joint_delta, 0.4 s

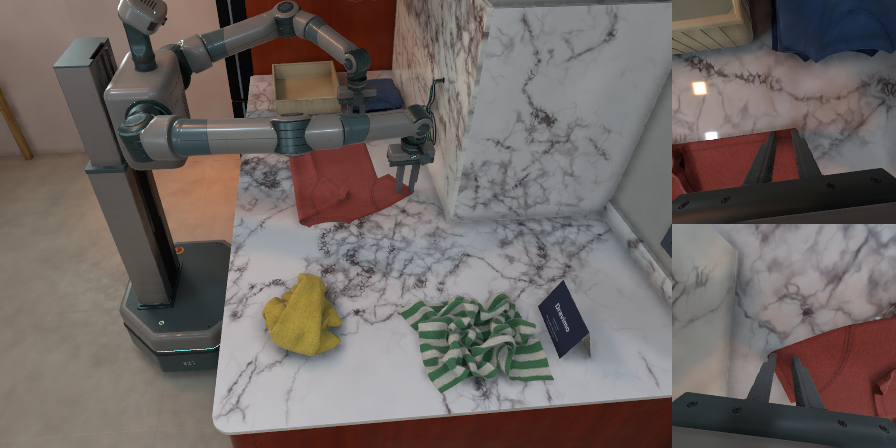R joints 100 20 -114 40 -60 83 -78, 812 -243 18, -1 15 -99, -100 -8 0, 28. L joints 105 21 -109 79 106 -79 -31, 697 113 16, 0 0 -100, 100 8 0, 28. Torso joints 598. Base. Camera 516 -1455 959, 5 75 -66, 100 -7 -1

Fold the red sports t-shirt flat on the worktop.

R497499500498499498499500 L496499499499498502500500 B500500500
